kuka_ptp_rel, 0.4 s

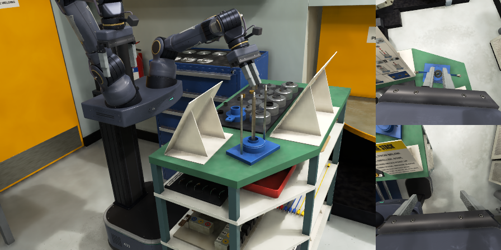R joints 11 -3 -5 90 -19 87 -16, 343 -402 1217, 0 0 -100, 0 -100 0, 110. L joints -15 74 64 41 -90 76 -145, 675 -121 1122, 48 -14 -86, -29 -96 -1, 19. Torso joints 588. Base. Camera 1067 -1106 1453, -52 75 -42, 84 54 -7

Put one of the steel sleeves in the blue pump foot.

L: PTP_REL {A1 0.97, A2 0.01, A3 -0.39, A4 2.26, A5 -0.15, A6 -0.75, A7 1.47}
L: GRIP(0.0)
